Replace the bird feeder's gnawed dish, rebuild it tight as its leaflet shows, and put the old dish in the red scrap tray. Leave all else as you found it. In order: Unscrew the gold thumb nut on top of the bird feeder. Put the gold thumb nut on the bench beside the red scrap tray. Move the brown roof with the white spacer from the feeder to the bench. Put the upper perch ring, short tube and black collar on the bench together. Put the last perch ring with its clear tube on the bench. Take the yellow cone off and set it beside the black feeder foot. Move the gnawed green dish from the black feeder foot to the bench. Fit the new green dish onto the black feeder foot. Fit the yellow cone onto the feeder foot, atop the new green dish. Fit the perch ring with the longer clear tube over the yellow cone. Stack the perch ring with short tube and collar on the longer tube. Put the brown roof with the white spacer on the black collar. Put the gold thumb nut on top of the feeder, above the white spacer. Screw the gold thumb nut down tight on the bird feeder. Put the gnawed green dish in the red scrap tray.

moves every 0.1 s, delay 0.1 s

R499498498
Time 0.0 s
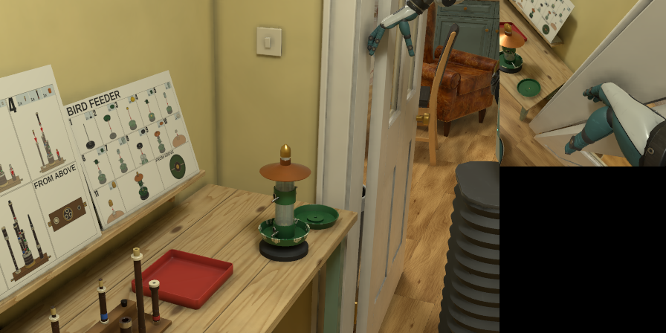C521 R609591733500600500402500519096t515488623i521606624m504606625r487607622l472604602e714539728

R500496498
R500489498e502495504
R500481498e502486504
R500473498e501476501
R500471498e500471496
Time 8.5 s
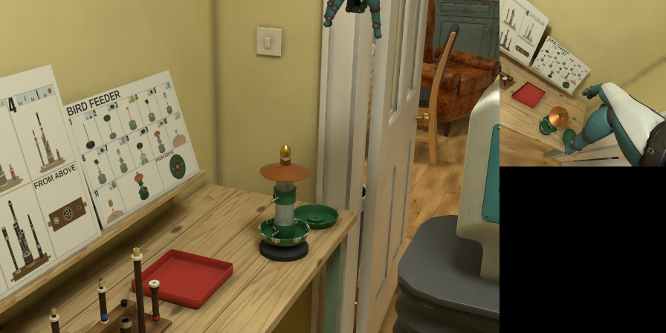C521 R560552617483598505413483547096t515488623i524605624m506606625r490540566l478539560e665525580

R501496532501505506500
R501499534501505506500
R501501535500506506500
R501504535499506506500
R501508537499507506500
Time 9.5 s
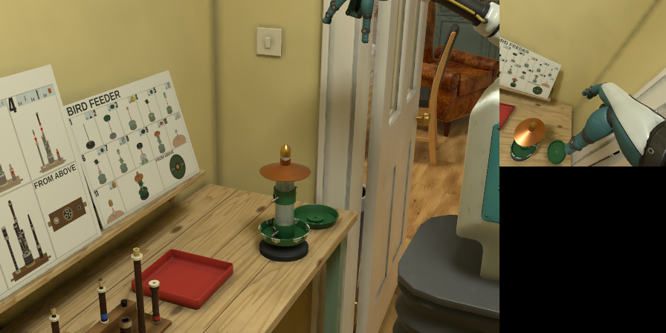C521 R562563654465594506432471568096t515488623i524605624m506606625r490540566l478539560e657567603

R493535529494510502500e470550511
R490538526493510501500e469547507
R488542521492510500500e467544504
R486545516492510499500e465542501
R484548512491509498500
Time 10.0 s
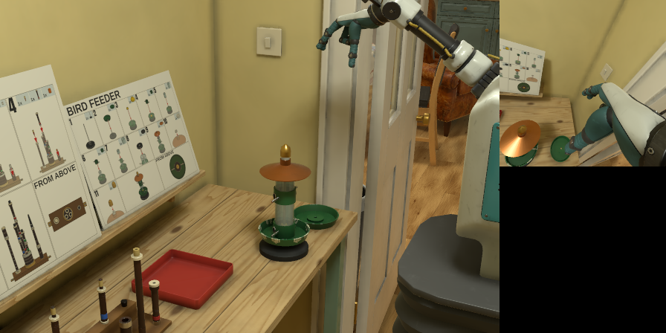C521 R557583666464593500446479582096t515488623i524605624m506606625r490540566l478539560e640590606

R481549507491509497500
R480547502491508496500
R481543499492509495500
R486533499495511493500
R491521499497513491500
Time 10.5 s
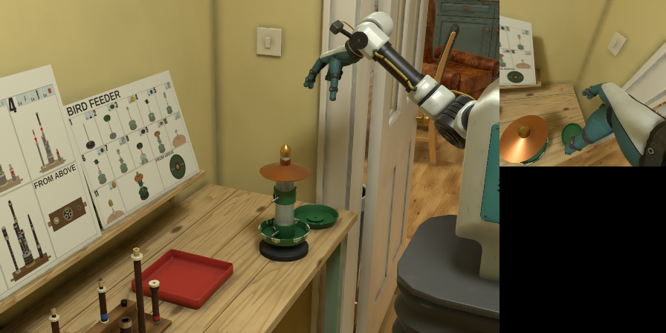C521 R548606669470595491459496591096t515488623i524605624m506606625r490540566l478539560e620607602

R494512497499514490500
R493508494499513490500
R490507491499512491500
R487507489499512493500
R484507487500511494500
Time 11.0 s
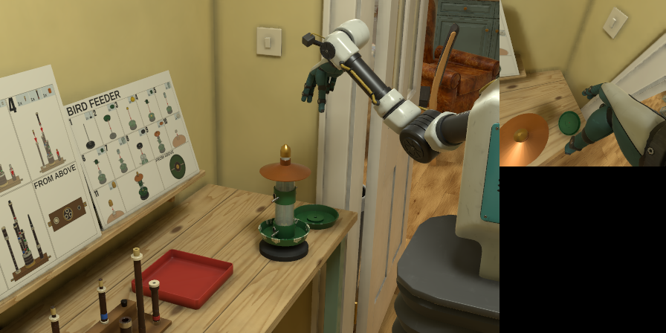C521 R544613666483598493481503598096t515488623i524605624m506606625r490540566l478539560e599612596

R483505485501510495500
R482503483501509495500
R483501481501509495500
R483499481501508495500
R485498481501507495500
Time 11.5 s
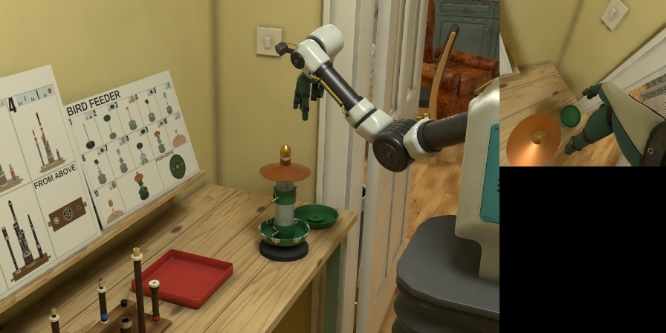C521 R535615659491599496497503600096t515488623i524605624m506606625r490540566l478539560e583614587

R486496482501506496500
R488496482501505496500
R489495483501505496500
R491495484501504497500
R491495486501503497500
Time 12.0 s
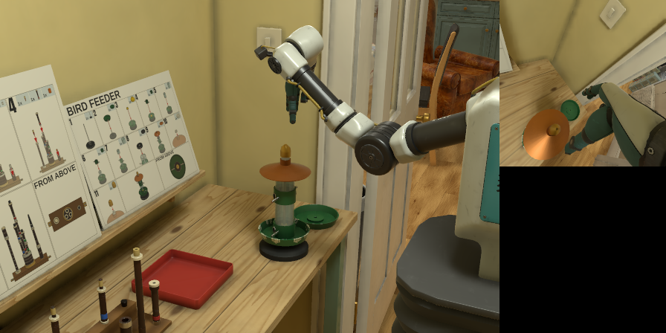C521 R529614651497600499506502600096t515488623i524605624m506606625r490540566l478539560e573613580

R493495488501503498500
R495495490501502498500
R497496492
R498497494500501499500
hold
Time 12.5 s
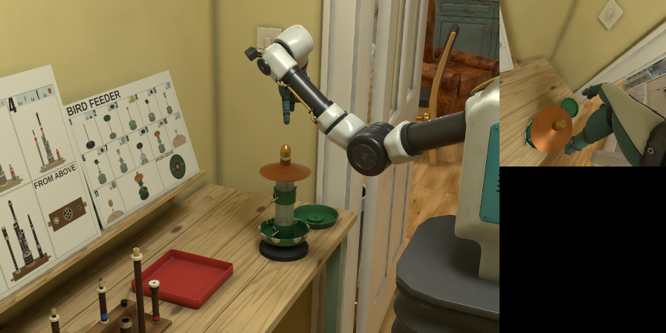C521 R526613647500600500510500600096t515488623i524605624m506606625r490540566l478539560e569612577

hold
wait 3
R501497498
R501496497
hold
R501497498
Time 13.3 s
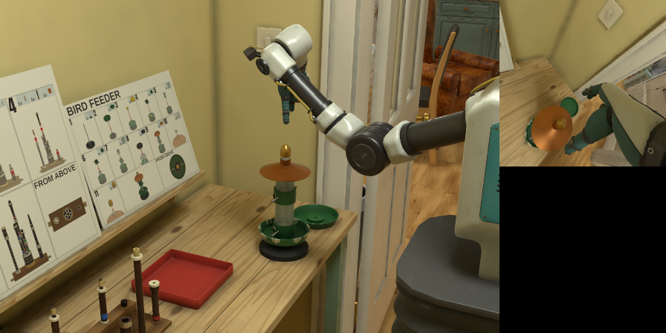C521 R526612646500600499510500599096t515488623i524605624m506606625r490540566l478539560e569611576

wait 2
R500499498501501500500t500509501i500488501m500491500
R500501498501503500500t500512501i500485501m500488500
R500504497500507500500t500514501i500487500m500488500
R500507497500510500500t500512500i500489500m500488500
R499510497500513500500t500512500i500488500m500488500
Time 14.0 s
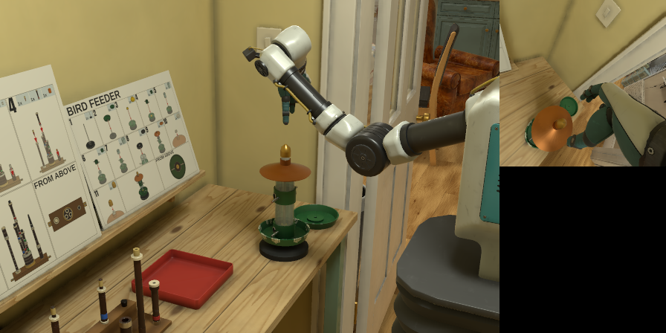C521 R526614646500600500517500599075t515502624i524589625m506593625r490540566l478539560e568611575

R499514496501516500500t500512500i500488500m500488500
R499517496501518500500t500511500i500490500m500488500
R499519496501518500500t500510500i500495500m500490500
R499521497500517500500t500502500i500497500m500495500
R500524497500516500500t500502500m500497500
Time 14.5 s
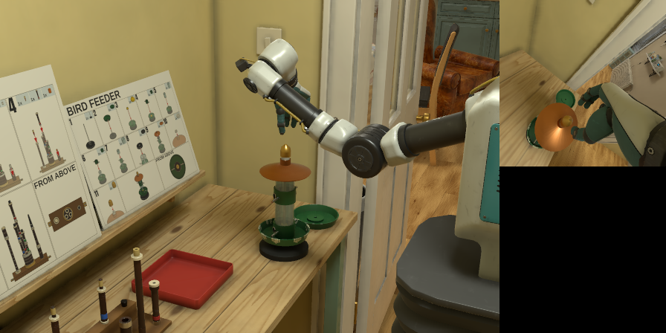C521 R525622645500600501544499590041t515519624i524574625m506575625r490540566l478539560e566611573

R501527498500514500500t500502500i500497500r500500499
R501528499500512500500t501511498i499494499m500494498r500500497l501500498
R500521499500508500500t500503500i500498500m500498500r500500499l501500500
R500512498500505500500t500499500i500502500m500501500r500500501
R501505498
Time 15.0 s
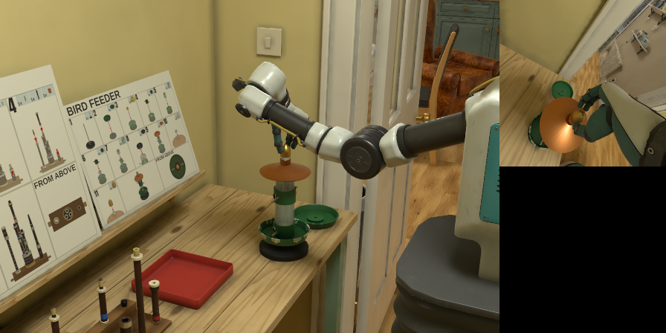C521 R525636645501600500561499579031t515524624i524570625m506571625r490540565l479539559e565612571

hold
Rt500499500
hold
hold
Rt500505500i500495500m500496500
R500497499
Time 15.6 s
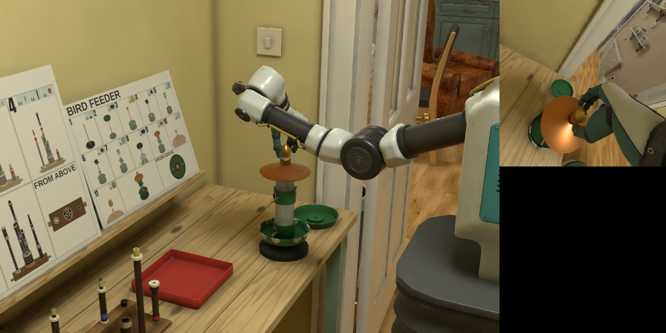C521 R525637645500600500562500578035t515522624i524572625m506572625r490540566l479539560e565612571

Ri500495500m500496500
Rt500504500i500495500m500496500
R501500498i500495500m500496500
R501501498t500501500i500495500m500496500
R501502498t500498500i500495500m500496500
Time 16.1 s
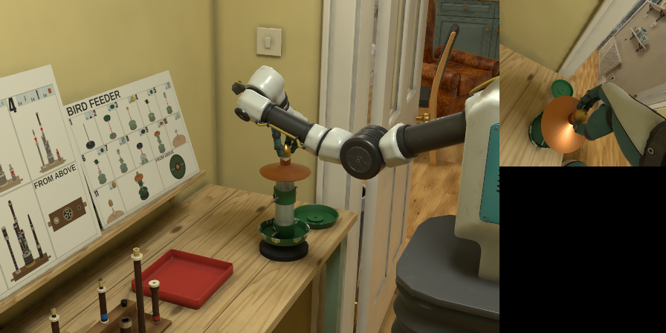C521 R525637645500600500562500578023t515527624i524564625m506565625r490540566l479539560e565612571

R500502498501499500500i499500500m500496500
R500501498501492500500t500506499i499498499m500499499
R500500498500484500500t501515497i499494498m500496498r500500497l500500498
R501499498500480501500t502522493i499489496m500492496
R501498499500479501500t500515496i499491498m500494498r500500497l500500497
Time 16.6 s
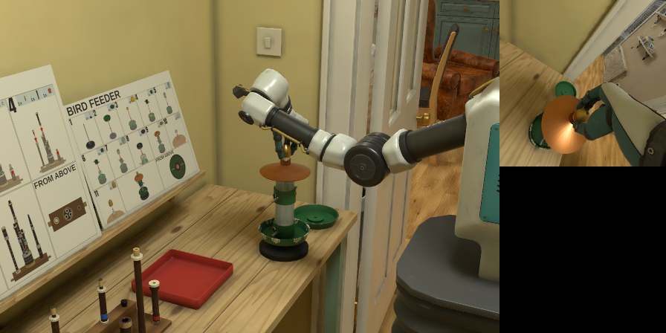C521 R525638645500600501548499588020t517528624i524563625m506563624r490540564l479540558e569617571

R500498499500478500500t499516495i499490497m500493497r500500497
R500498499500478500500t497518494i498488496m500493497r500500497l501500498
R500498499500478500500t496521493i498487495m500493497r500500497l501501498
R499498499500479500500r500500497l501501498
R499498499500479500500l500500498
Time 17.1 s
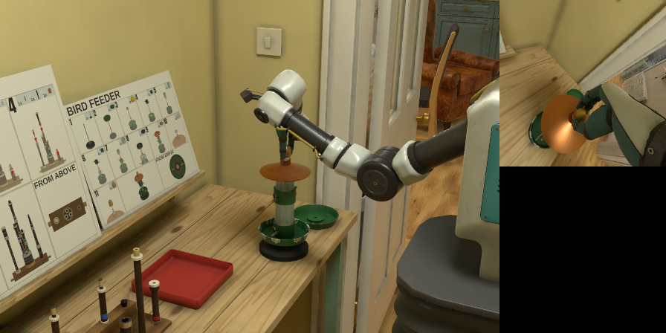C521 R526638645500600500512500599018t520529624i524563625m505561624r490540560l479540554e576625571

R499498499500478501500t494520493i498488496r500501497l500500498
R499498499500477501500
R499497499500478500500t492520493m501495498l500501498
R499495499501478500500
R499494499501478500500t492520493r499501499
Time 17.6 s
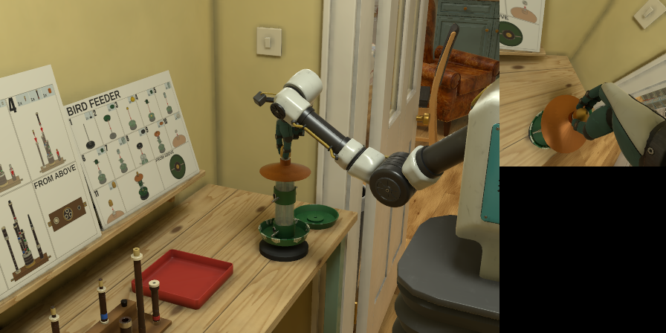C521 R525638645500600500475500597019t516529624i524562625m505562624r491541557l479541552e583629574

R501494499500475501500
R501494500500470501500t500520494i498490497m500491497r499502499l500501499
R502494500500461501500
R502494500500453500500t503521494
R502495500500448500500
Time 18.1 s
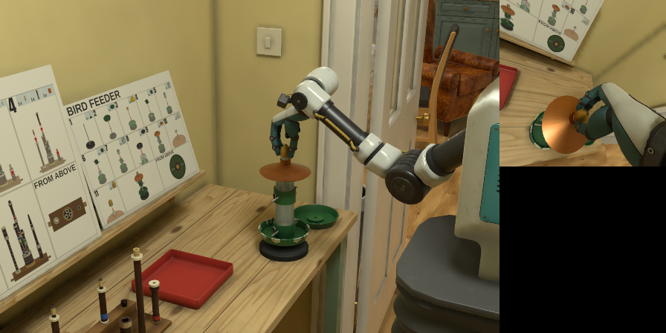C521 R525638644500600500425500566019t513528624i524562625m506563625r490543556l478542551e596628583

R501495500500447501500
R501495500499447501500
R501495501499449501500
R500495501500454501500t501521493i497489496
R500495501500458501500
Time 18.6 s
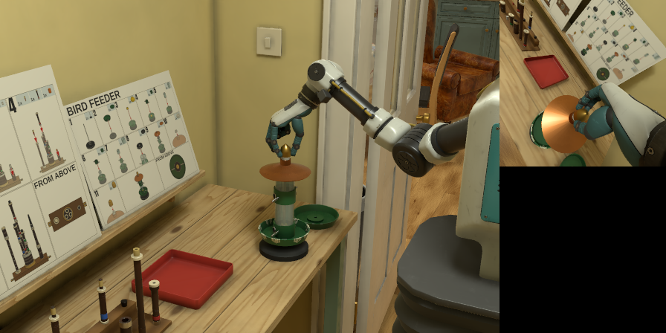C521 R525638645500600500401500484019t515529624i524562625m505562625r490543556l478542551e596615593

R500495500500463501500
R500495500500470501500
R500495499500475500500
R500495498500483500500
hold
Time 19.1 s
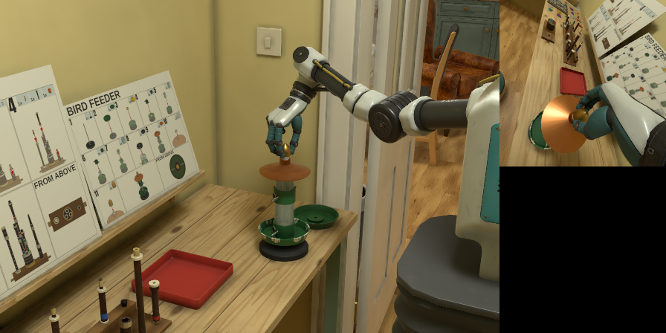C521 R525638645500600499421499439019t516529624i524563626m505562625r490543556l478542551e582596595

R501495498500498500500
hold
hold
Rt498514496i498491497m501495498
R500495498500502500500t499504499i500497499m500498499
R500495499501509500500t500499500i500501500m500501500
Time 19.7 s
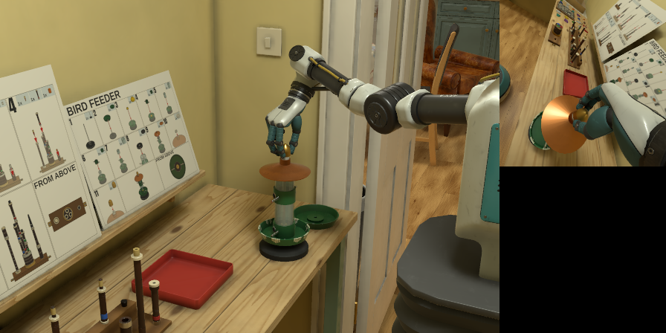C521 R525638645500600499422499437019t517529624i524563626m506563625r490543556l478542551e581595595

R501495499501517500500t500497500i500503500m500503500
R502497497500521499500t500496500i499504500m500506501
R502498497499528500500m500504500
R501498497499536500500t500499500i500503500m500503500r500499502l500499501
R501499497500541500500t499500500r501497503l501497503
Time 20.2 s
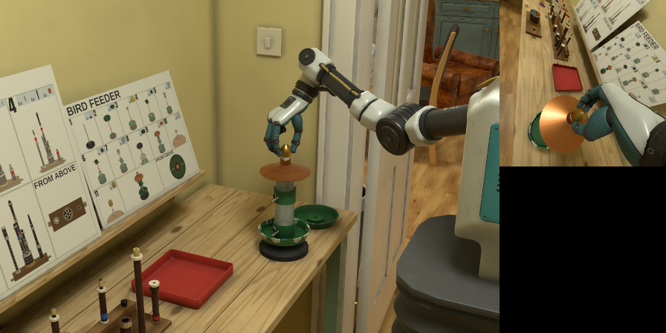C521 R525637645500600499405500468029t516524624i523568626m506567625r490543556l478542551e594612594

R501498498500546500500r500498506l500499504
R500499498500551500500r500499504l500499503
R499498498500554501500l501499506
R499498498500556500500i500499500r500500502
R500498498500559500500r500500502
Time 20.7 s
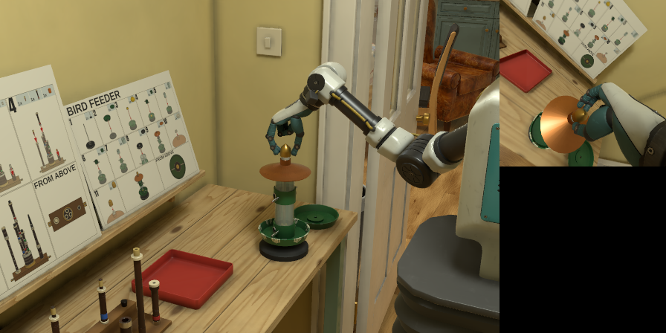C521 R525637645499600500414499551030t515524625i524569626m506568625r490540562l479539557e597627585

R500499498500559499500r500500502
R500499498500560499500r500500502
R500499498500559499500r500500502
R500498498500559498500r500500502
R500498498500559498500
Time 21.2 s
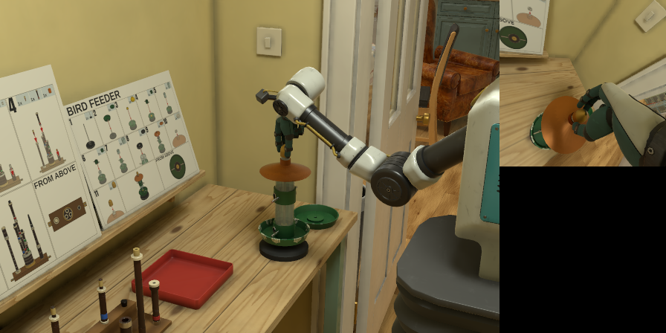C521 R525637645498600500500500600029t515524625i524568626m506568625r490540565l479539559e576625572

R500497498500550498500
R501498498500539499500
R501498498500523499500
R502498498
hold
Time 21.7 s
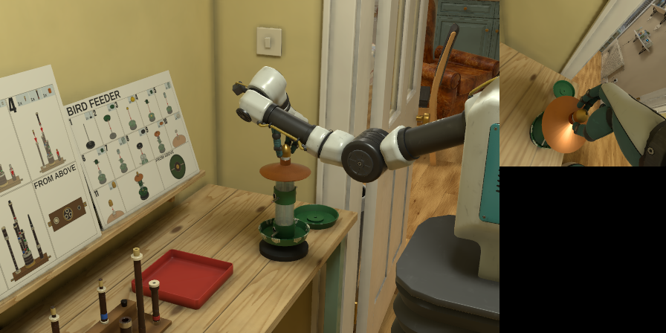C521 R525637645500600500562500578029t515524625i524568626m506568625r490540566l479539559e565612571

R501497498500500500500
hold
Rt500506500i500494500m501496500
hold
Rt500505500i500493500m500495500
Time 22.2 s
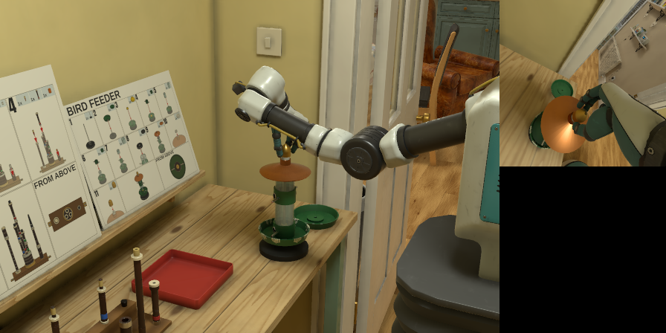C521 R525637645500600500562500578024t515527625i524565626m506566625r490540566l479539559e565612571

Rt499500500m499500500
Rt500506498i499496498m500497499
Rt501514496i499494497m500495497r500500497l500500498
R500498498500495500500t502519494i498492497m500492497
R501497498501483500500r500500497l501500497
R501497499501468500500t501516495i498491497r500500497
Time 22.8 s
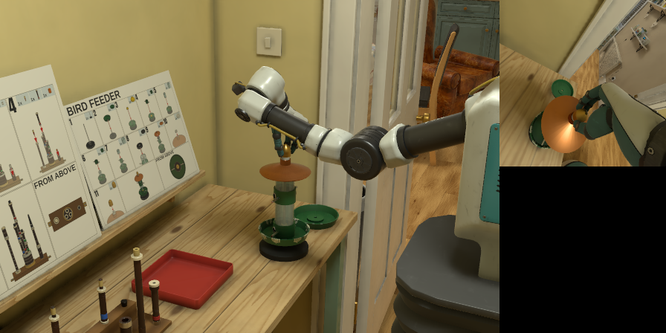C521 R525637645500600500558500581019t516530624i524563625m506565625r490540563l479539558e567615571

R501497499500454500500l501501497
R501497499500446500500r500500497
R501497499500442501500
R501497499500441501500r500501497l500500498
R501497499500441500500
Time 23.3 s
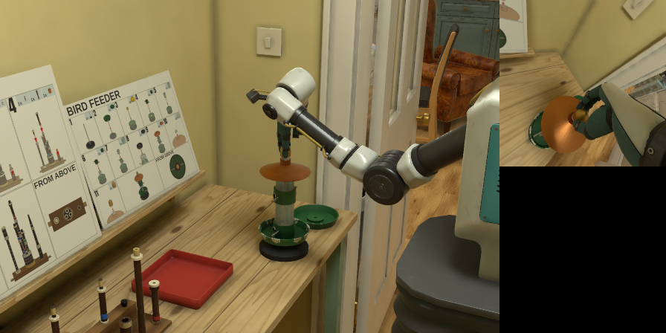C521 R525637645500600500477500597019t516529624i523562625m506564625r490540560l479540554e585629575

R501497500500441500500
R501497500499441501500t499517495i499492498r500501498l500501499
R501497500499442501500
R500497500499444501500
R500497500499447501500t498517495r499501499l500501499
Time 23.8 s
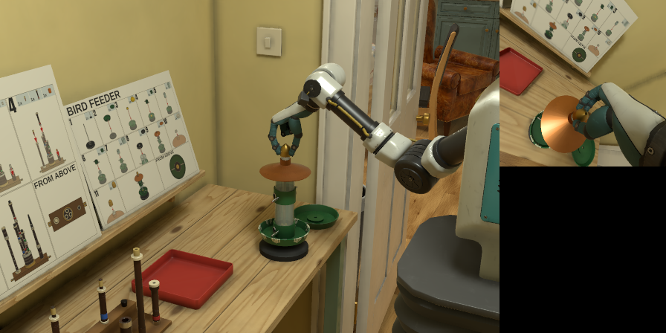C521 R525637645500600500405500531019t517529624i524562625m506564625r490542557l479541552e599622590

R500497500499452501500
R500497500499457501500
R500497500500462500500
R500497500500469500500
R500497499500475500500
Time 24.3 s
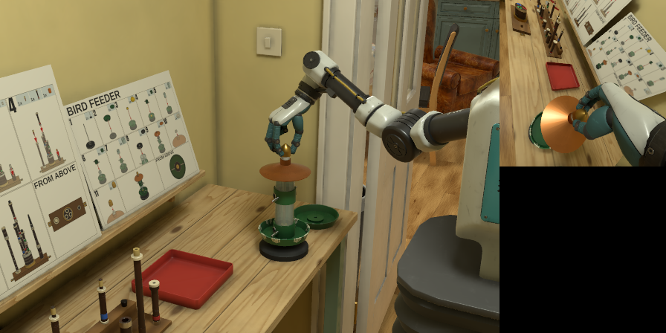C521 R525637645500600500410500456019t517529624i524562626m506564625r490542556l478542551e587604595

R500497499499481500500
R500497498499488500500
Rt497516495r500501500
hold
hold
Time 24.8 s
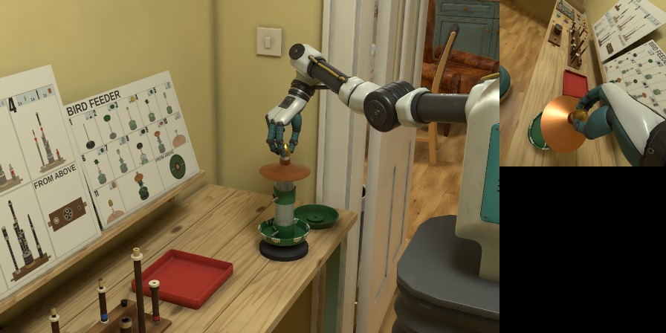C521 R525637645499600499423499437019t517529624i524563626m506564625r490543556l478542551e581593595

Rt497511497i499494498m500495498
R500497498500502499500t499503499i500498499m500499499
R500497498500509499500t500499500i500501500m500501500
R501497498500517500500t500497500i500503500m500503500
R501498498500522500500t499497500i499504500m500504500
R502498498500528500500m500503500
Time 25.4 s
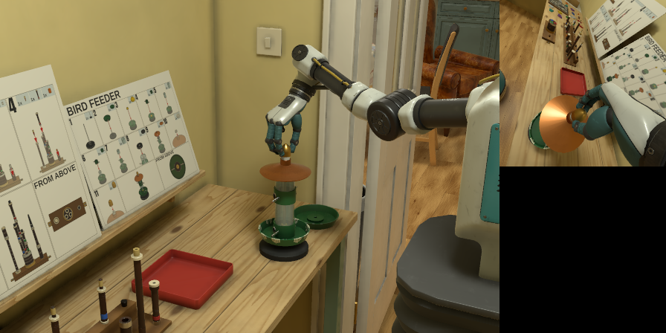C521 R525636645500600500414499449025t517526624i524566626m506566625r490543556l478542551e587604595

R501498497500536500500t500499500m500501500
R501498496500541500500t499500500i500502500r500500503l500499503
R501498497500546500500i500501500r500498506
R500498498500551500500r500499503l501498506
R499499498500555501500t499500500m500501501r500498505
